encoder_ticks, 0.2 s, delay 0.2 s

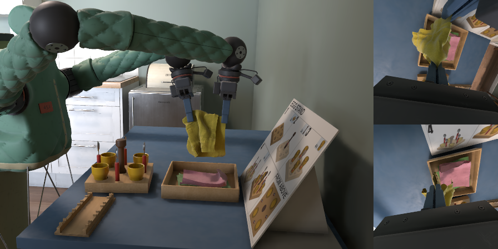R joints 120 31 -119 83 -61 85 36, 876 -180 194, -6 -1 -100, 13 -99 0, 2. L joints 113 14 -101 95 99 -68 90, 769 -192 192, 26 -22 -94, 13 -96 26, 2. Torso joints 463. Base. Camera 994 -1276 419, -21 95 -22, 98 22 2
3419,2401,695,2992,1353,3015,2454,2,3338,2204,901,3128,3173,1276,3077,2,463,0,0,2048

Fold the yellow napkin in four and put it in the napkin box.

3423,2440,685,2985,1341,3027,2411,5,3326,2152,910,3078,3169,1302,3090,0,463,0,0,2048
